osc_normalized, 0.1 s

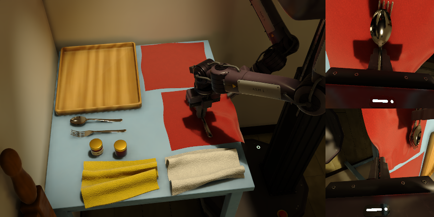R 171 -84 22, 64 0 -77, 77 0 64, 2. L 305 3 27, 0 0 -100, -99 -17 0, 6. Base. Camera 546 841 1039, -8 -65 -75, -99 12 0

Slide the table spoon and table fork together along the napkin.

[0.000, 0.000, 0.000, 0.000, 0.000, 0.000, 0.94, -0.072, -0.001, 0.001, 0.001, 0.001, -0.063, 0.93, 0.000, 0.000, 0.000]
